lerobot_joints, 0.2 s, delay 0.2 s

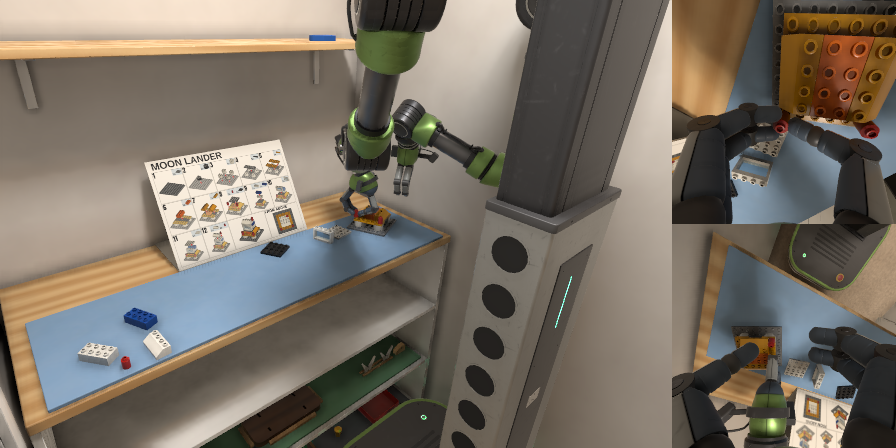R joints -25 -15 128 -41 -104 -110, 361 -166 173, 0 0 -100, -52 85 0, 49, tips 0 -34 130, 12 32 131, -12 32 131. L joints -36 31 52 26 -98 59, 511 -122 55, 16 6 -99, -90 -40 -17, 6, tips 0 12 129, 12 -11 130, -12 -11 130. Torso joints 725. Base. Camera -396 727 626, 69 -58 -44, -63 -77 3
{"right_j1.pos": -25.4, "right_j2.pos": -14.9, "right_j3.pos": 128.5, "right_j4.pos": -41.2, "right_j5.pos": -104.1, "right_j6.pos": -110.0, "right_grip.pos": 39, "right_thumb_x.pos": 0.0, "right_thumb_y.pos": -33.9, "right_thumb_z.pos": 130.0, "right_index_x.pos": 11.5, "right_index_y.pos": 32.3, "right_index_z.pos": 131.3, "right_middle_x.pos": -11.5, "right_middle_y.pos": 31.9, "right_middle_z.pos": 131.3, "left_j1.pos": -35.5, "left_j2.pos": 31.4, "left_j3.pos": 51.6, "left_j4.pos": 26.4, "left_j5.pos": -98.3, "left_j6.pos": 59.3, "left_grip.pos": 4, "left_thumb_x.pos": 0.0, "left_thumb_y.pos": 11.8, "left_thumb_z.pos": 129.0, "left_index_x.pos": 11.5, "left_index_y.pos": -10.7, "left_index_z.pos": 130.1, "left_middle_x.pos": -11.5, "left_middle_y.pos": -11.0, "left_middle_z.pos": 130.4, "t1.pos": 724.8, "forward.pos": 0.0, "left.pos": 0.0, "turn_left.pos": 0.0}

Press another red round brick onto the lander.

{"right_j1.pos": -25.5, "right_j2.pos": -14.9, "right_j3.pos": 128.5, "right_j4.pos": -41.2, "right_j5.pos": -104.1, "right_j6.pos": -110.0, "right_grip.pos": 39, "right_thumb_x.pos": 0.0, "right_thumb_y.pos": -34.0, "right_thumb_z.pos": 129.8, "right_index_x.pos": 11.5, "right_index_y.pos": 32.5, "right_index_z.pos": 131.7, "right_middle_x.pos": -11.5, "right_middle_y.pos": 31.5, "right_middle_z.pos": 130.7, "left_j1.pos": -35.6, "left_j2.pos": 33.7, "left_j3.pos": 47.0, "left_j4.pos": 26.9, "left_j5.pos": -98.0, "left_j6.pos": 59.2, "left_grip.pos": 0, "left_thumb_x.pos": 0.0, "left_thumb_y.pos": 8.4, "left_thumb_z.pos": 127.5, "left_index_x.pos": 11.5, "left_index_y.pos": -7.0, "left_index_z.pos": 128.1, "left_middle_x.pos": -11.5, "left_middle_y.pos": -5.3, "left_middle_z.pos": 127.4, "t1.pos": 724.8, "forward.pos": 0.0, "left.pos": 0.1, "turn_left.pos": 0.0}
